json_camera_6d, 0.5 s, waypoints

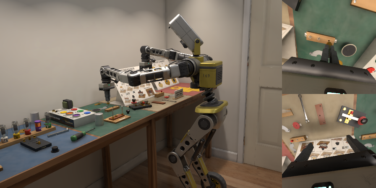R 41 -131 1964, 4 98 21, -56 20 -81, 110. L -237 38 1805, 5 98 21, -61 20 -77, 6. Base. Camera 501, -4 -98 -21
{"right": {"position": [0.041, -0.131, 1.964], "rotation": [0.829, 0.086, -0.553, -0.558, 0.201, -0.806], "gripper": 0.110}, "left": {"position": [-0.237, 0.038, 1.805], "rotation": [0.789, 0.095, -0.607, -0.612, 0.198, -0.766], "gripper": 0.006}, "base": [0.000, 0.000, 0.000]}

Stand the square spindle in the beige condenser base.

{"right": {"position": [0.041, -0.131, 1.964], "rotation": [0.829, 0.086, -0.552, -0.557, 0.201, -0.806], "gripper": 0.110}, "left": {"position": [-0.234, 0.026, 1.793], "rotation": [0.779, 0.094, -0.620, -0.625, 0.197, -0.756], "gripper": 0.000}, "base": [0.000, 0.000, 0.000]}
